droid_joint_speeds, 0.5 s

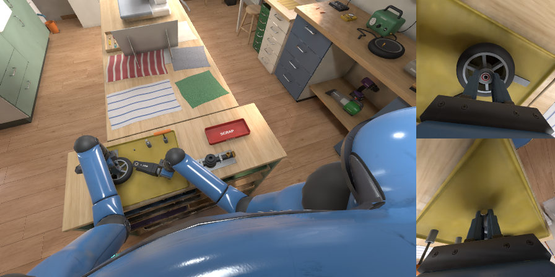R joints -36 5 93 9 -78 -24, 437 83 36, 19 32 -93, -86 51 0, 13. L joints 11 15 87 0 -102 -87, 521 303 58, 0 0 -100, 97 25 0, 30. Torso joints 830. Base. Camera 95 -21 840, 49 -16 -86, -31 -95 0

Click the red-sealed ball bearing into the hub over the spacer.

[0.00, 0.00, 0.00, 0.00, 0.00, 0.00, 1.00, 0.00, 0.01, 0.04, 0.00, -0.05, 0.00, 0.86, 0.000, 0.000, 0.000, 0.000]
